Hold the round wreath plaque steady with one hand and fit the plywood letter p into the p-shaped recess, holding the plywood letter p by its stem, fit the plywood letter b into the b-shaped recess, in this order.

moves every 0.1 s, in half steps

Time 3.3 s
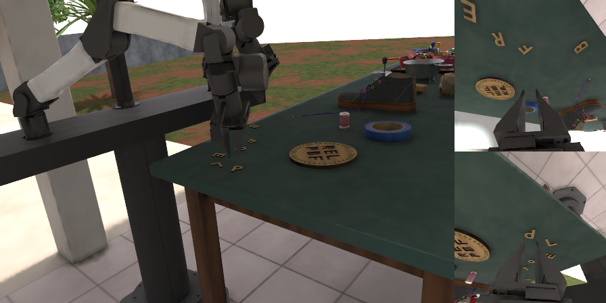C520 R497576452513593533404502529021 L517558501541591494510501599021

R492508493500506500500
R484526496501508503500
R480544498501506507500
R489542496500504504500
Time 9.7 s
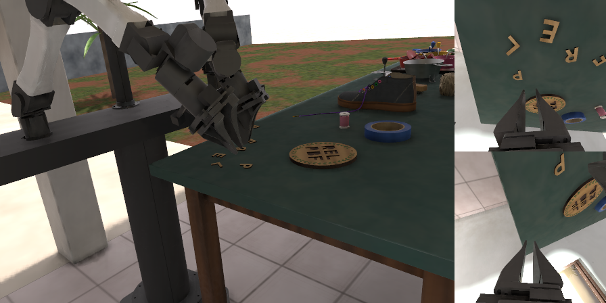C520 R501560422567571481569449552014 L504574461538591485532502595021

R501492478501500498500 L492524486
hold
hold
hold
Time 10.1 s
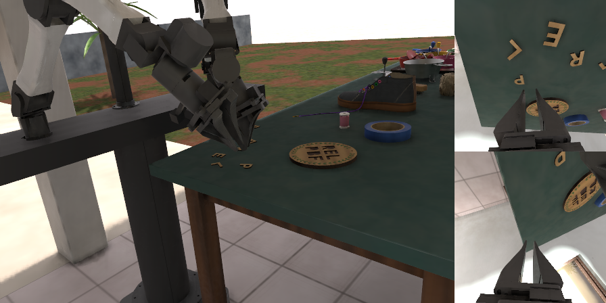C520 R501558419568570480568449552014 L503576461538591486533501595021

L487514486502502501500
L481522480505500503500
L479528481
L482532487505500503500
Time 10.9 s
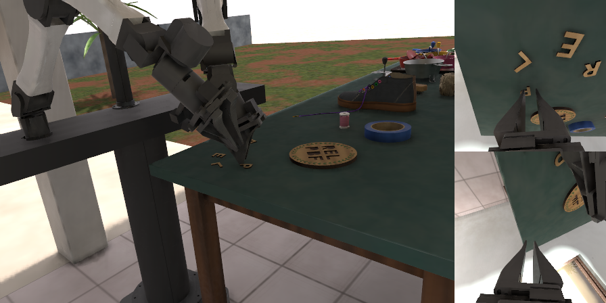C520 R501558419568570480568449552014 L501583458537592489533498595021

L492530502
L492528507
hold
hold
L492528507503500502479
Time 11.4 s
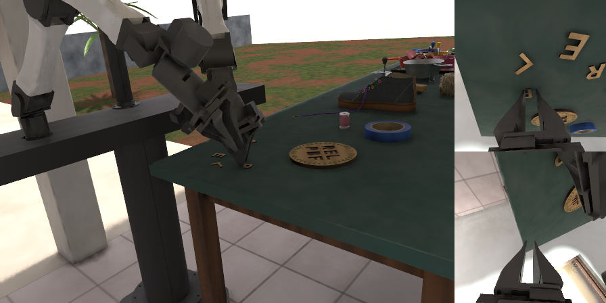C520 R501558419568570480568449552014 L500584457537592488533499595021

hold
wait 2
L496520507
L508484502499496502500
R500510500 L523446499494492503500
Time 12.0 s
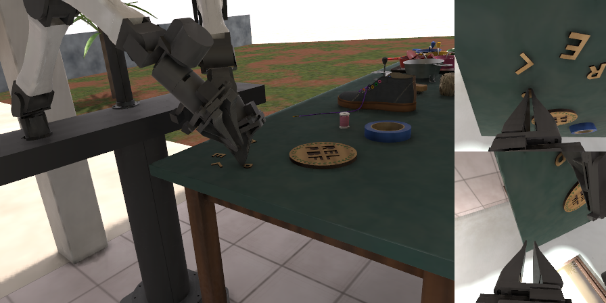C520 R501558419568570480568449552014 L501584457537592488532499595005

R516516512502498501500 L548426509494488506500
R535522527500496500500 L578422517493484508500
R555532545499492502500 L605428518492482509500
R570540563501488503500 L618442519491482508500
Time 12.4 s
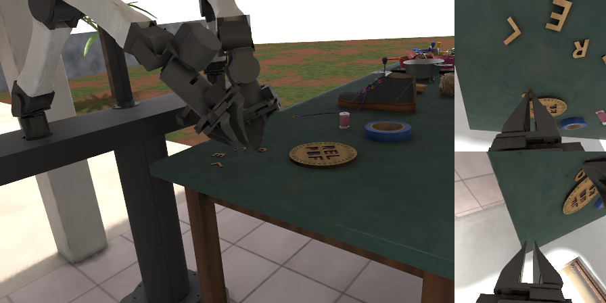C520 R506561423568570482567449554014 L513575460534593490524501597005

R582544574502486501500 L618472523495484509500
R588548580502486501500 L612500529500484509500
R588552580501484503500 L598512521498484508500
R583554577502484504500 L581522516496486507500
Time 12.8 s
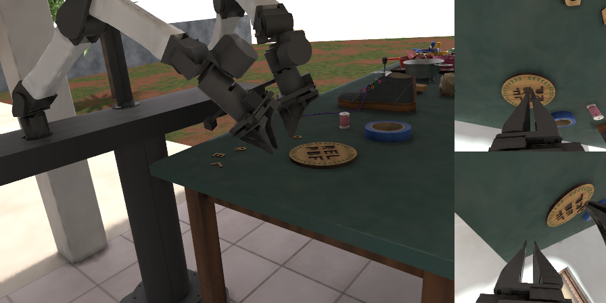C520 R521568436571570488561448560014 L534572465531595492513505599005

R569554569502482504500 L555534517499490506500
R551554561502482504500 L527542517503494506500
R530550545502486505500 L514534512
R516544529502490505500 L505522507502500504500
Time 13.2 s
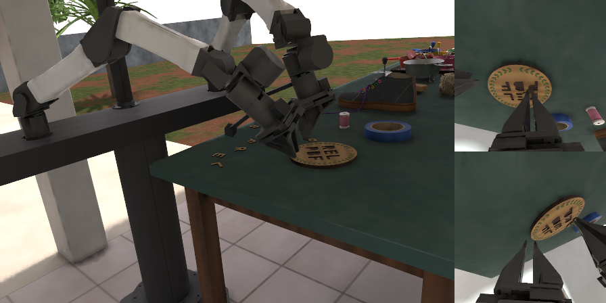C520 R532574446571570495555448566014 L541577468529596493507505600005

R505532519
hold
hold
hold
R507514511504498500500
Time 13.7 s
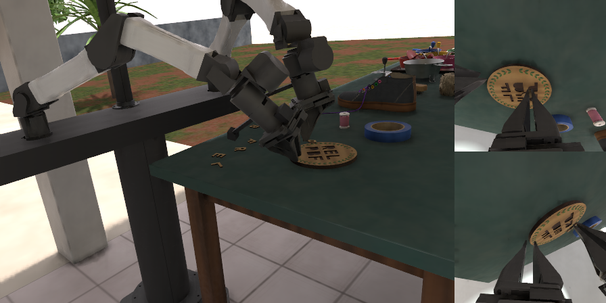C520 R533577447571570496554448566014 L541577468528596493507505600005

R515516513506498497500
R516520516509498496500
R512524516
R509522512
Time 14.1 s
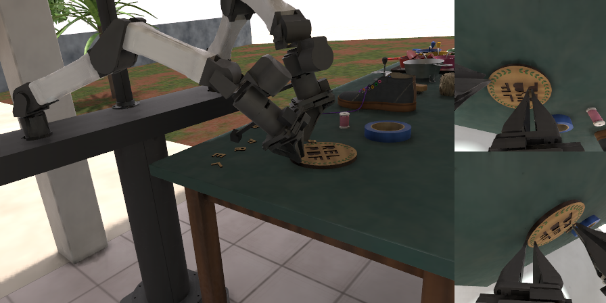C520 R535578448572569499553445565014 L541577468528596493507505600005

R507520508503498499500
R504522509
R499528511503498502500
R492536509502498504500
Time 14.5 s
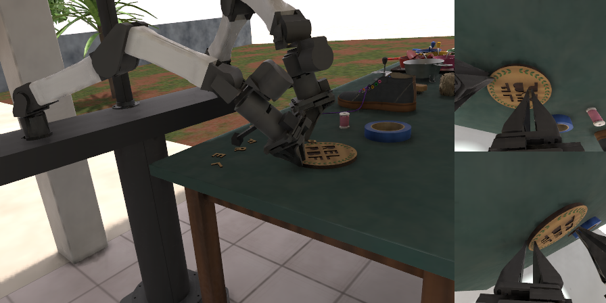C520 R536580449573569500553445565014 L541577468528596493507505600005

R482554511504498509500
R464586514505500519500
R444618521507500529500
R422648520506500538500
R406672525507500545500
R400676526507500548500
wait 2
R405672529507500548495 L503500502497504501500
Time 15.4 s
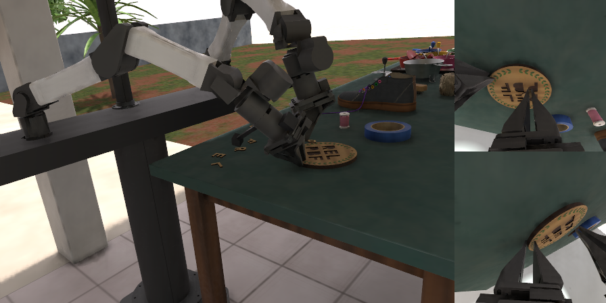C520 R536581449572569500553445565014 L541577468528596493507505600005

R410668534506500547500 L507492504495506497500
R407670530 L507496508495506497500
L504500509
L504512505497502501500
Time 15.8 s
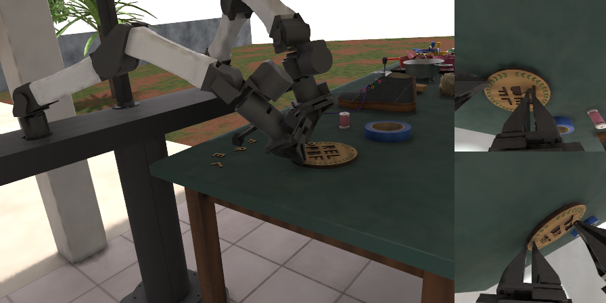C520 R536581449573568500552444564009 L541579469529595492510505599005

L504524505500502500500
L503524502500502500500
L502528505
L498530512505500503500
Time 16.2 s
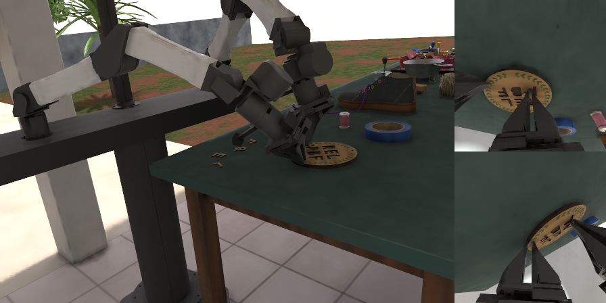C520 R536581449573568500552444564009 L542580469529595490511507599005

L497528517
L512514520506500501500
L525496521504498498500
L526494519502498497500
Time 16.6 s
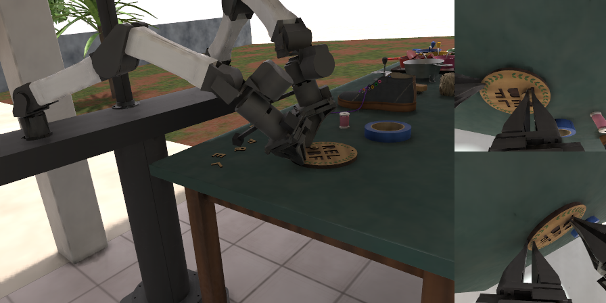C520 R536581449573568500552444564009 L543581470530595491511506599005

L519496515502498497500
L506508515506500497500
L496520519513500498500
L489524515516500495500
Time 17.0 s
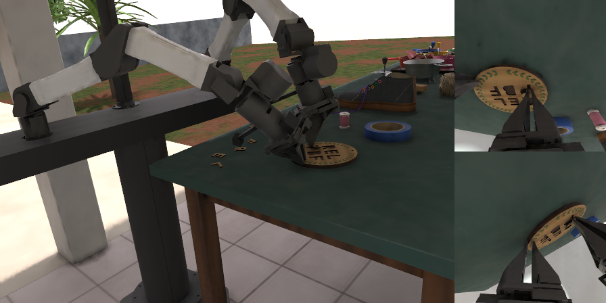C520 R536581449573568500552444564009 L544582471531595493511504599005

L485526510516502495500
hold
hold
R407670530
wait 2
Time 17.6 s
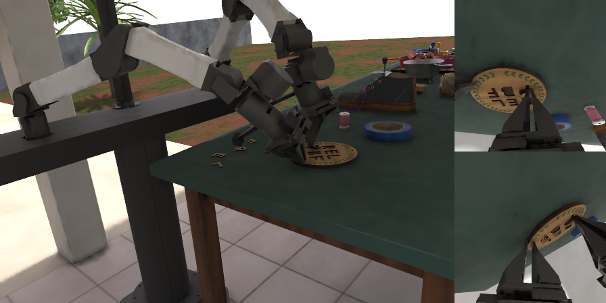C520 R536581449573568500552444564009 L544582471535594497511499599005

L500508509499498506500
L510496510492496507500
L505492503491498504500
L500496500
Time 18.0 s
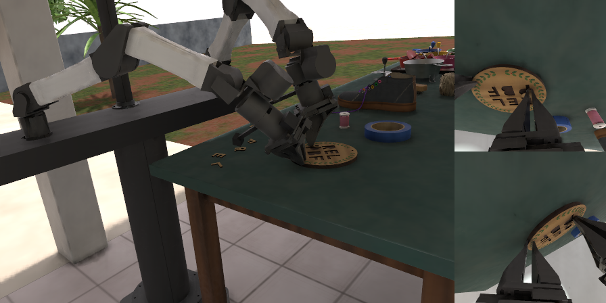C520 R536581449573568500552444564009 L545582472533594494510503599005

L498508508503500499500
L496520516510500499500
L490524513514500499500
L485526510514500499500
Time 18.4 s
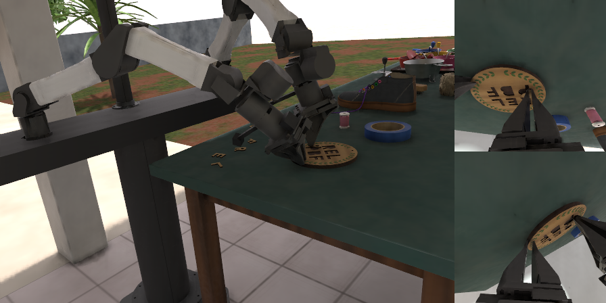C520 R536581449573568500552444564009 L544582472534594496510500599005

L483526509513500501500
L483526509
hold
L483526509507502504500
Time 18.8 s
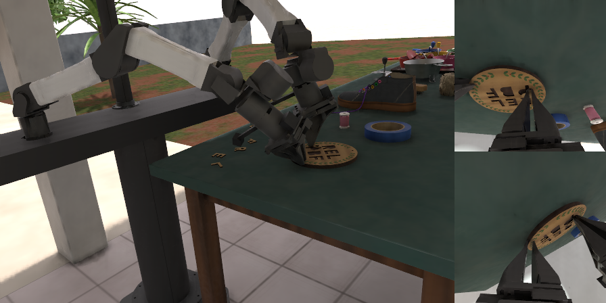C520 R536581449573568500552444564009 L544582472536593498510498600005

hold
hold
L496510507496502511500
L504496505488502514500
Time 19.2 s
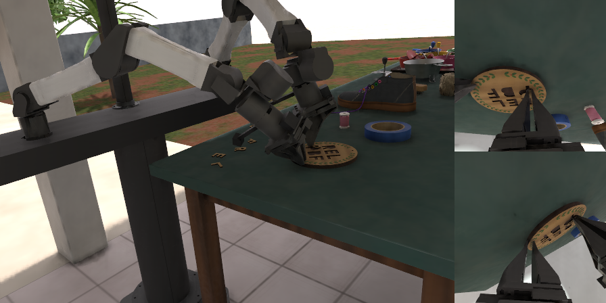C520 R536581449573568500552444564009 L545582472534594496511500599005

L503494506490500510500
L504494509497498501500
L505494507499496497500
L508496507500496496500
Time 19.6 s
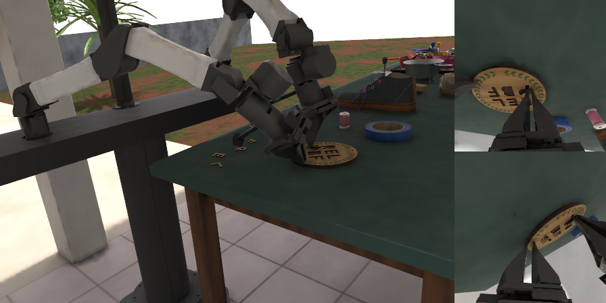C520 R537581449573568500552444564009 L545582472532595494510503599005

L503508511505498498500
L497520517510498499500
L490526510512500500500
L485528506514500499500
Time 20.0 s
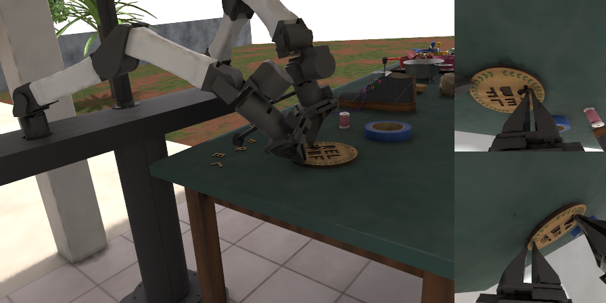C520 R537581449573568500552444564009 L544582472534594496510500599005

hold
L485526506
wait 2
L490492494498500503500
L490462481490500501500
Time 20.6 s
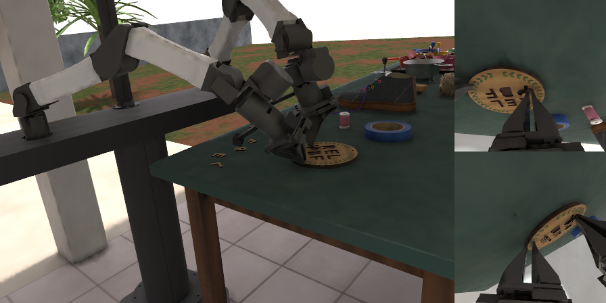C520 R537581449573568500552444564009 L544582472535594498510498600005

L481458478485502506500
L474466476483502509500
L478488485488500509500
L486510492494500506500
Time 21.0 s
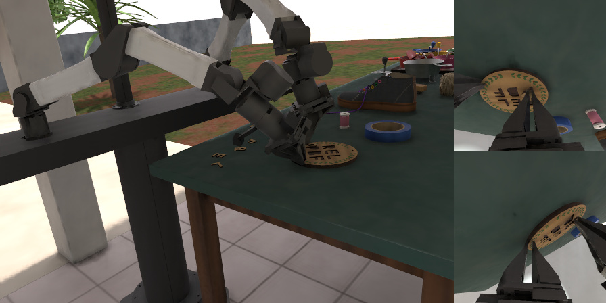C520 R537581449573568500552444564009 L541580470529595493510504599005

L490516497499500502500
L493516496
L494520499
L494524503
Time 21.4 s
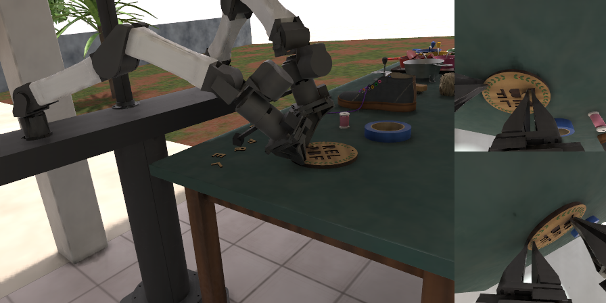C520 R537581449573568500552444564009 L541581469530595491510506599005

L492526507
L490528510505500503500
hold
hold
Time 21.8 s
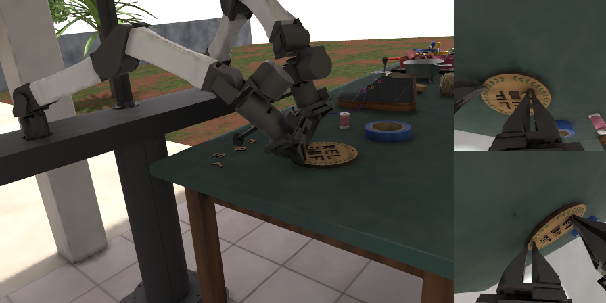C520 R537581449573568500552444564009 L540582469529595492510505599005

L514506515503498499500
L536494522501496494500
L535492520
L526494515
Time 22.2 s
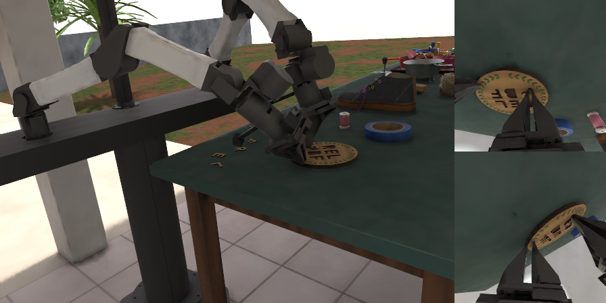C520 R537581449573568500552444564009 L544582471531595492510505599005

L515506518506498497500
R405670529 L506516522512498495500
L499522518516500495500
L494524515517500494500
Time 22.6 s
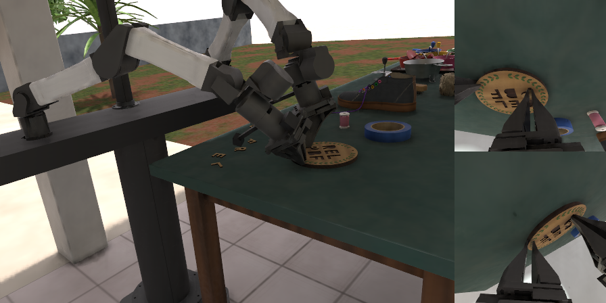C520 R537581449573568500552444564009 L543582471532595494511503599005

L496524516516498495500
hold
hold
L496520511506500501500
L494514506503500502510
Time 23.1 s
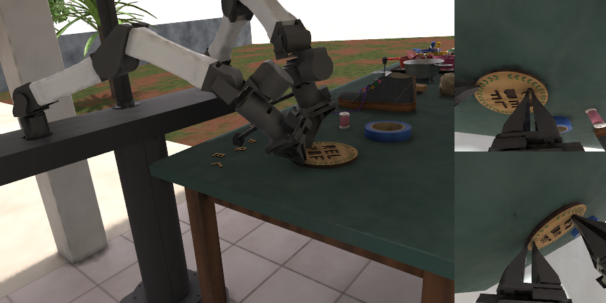C520 R537581449573568500552444564009 L543582471533594496510501599005

L494514503
hold
hold
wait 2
L499490497498500499496
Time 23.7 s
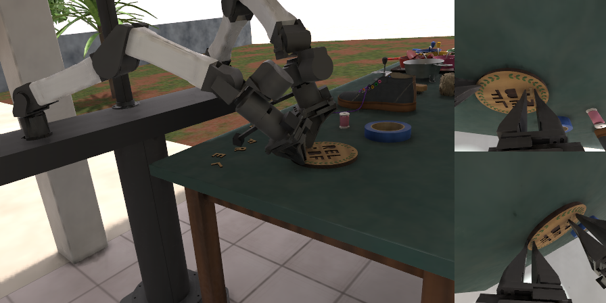C520 R537581449573568500552444564009 L543582470533594495510501599014

L505472491498500496485
L510482499501500498500
L513498505507500499500
L510508503
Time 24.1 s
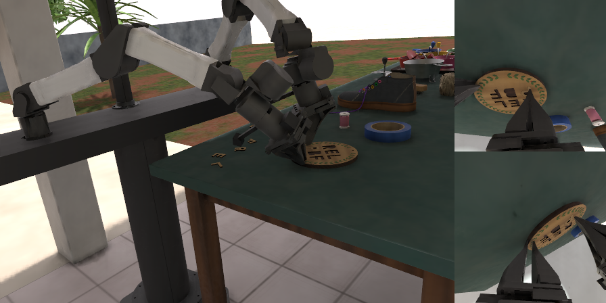C520 R537581449573568500552444564009 L544581471533594498510499599000

L510516503504500498500
L506522506
L503532511506500501500
L497544521510500503500
